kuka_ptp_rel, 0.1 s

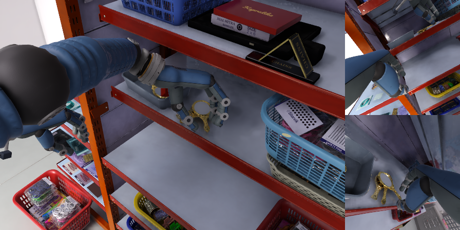R joints 98 -20 47 45 71 72 -96, 882 75 357, 17 -39 -91, 95 -19 26, 39, tips 26 42 198, 37 107 199, 7 107 199, -22 108 194. L joints 97 41 20 135 -9 91 -28, 524 338 202, 40 1 -92, -88 -27 -39, 40, tips 26 -42 198, 37 -107 200, 7 -107 199, -22 -108 193. Torso joints 507. Camera 443 -514 974, 38 67 -63, 87 -49 0

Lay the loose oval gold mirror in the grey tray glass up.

R: PTP_REL {A1 -1.37, A2 -0.77, A3 -0.27, A4 -2.59, A5 -0.08, A6 -0.53, A7 -1.10}
R: GRIP(35.7)
R: SET_thumb({thumb_x -0.1, thumb_y 3.1, thumb_z -0.1})
R: SET_index({index_x 0.1, index_y -2.5, index_z -0.2})
R: SET_middle({middle_x 0.0, middle_y -3.0, middle_z 0.0})
R: SET_ring({ring_x 0.0, ring_y -4.2, ring_z -0.1})
L: GRIP(39.1)
